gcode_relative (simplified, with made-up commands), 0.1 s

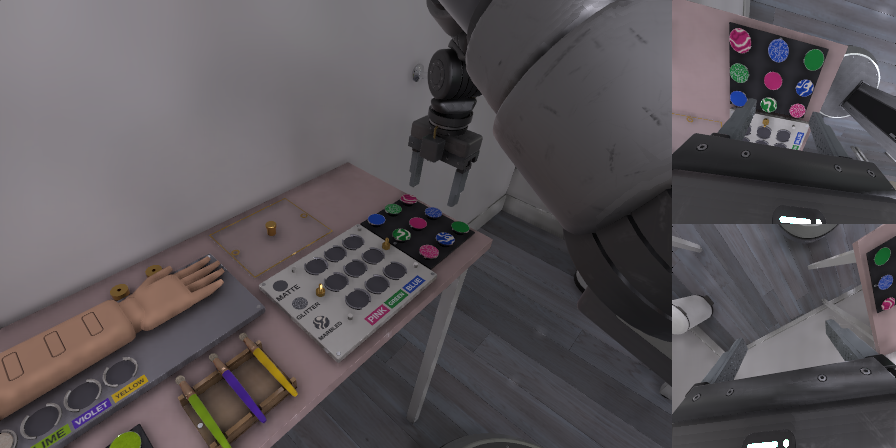R 506 -279 229, 0 0 -100, 0 100 0, 110. L 472 56 120, 0 0 -100, -96 -29 0, 75. Base. Camera 20 497 521, 69 -37 -63, -45 -89 2

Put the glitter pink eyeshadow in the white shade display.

T2 G91 G1 X-12.4 Y7.3 Z-11.8 A-0.3 B0.4 C-0.4 S42.6
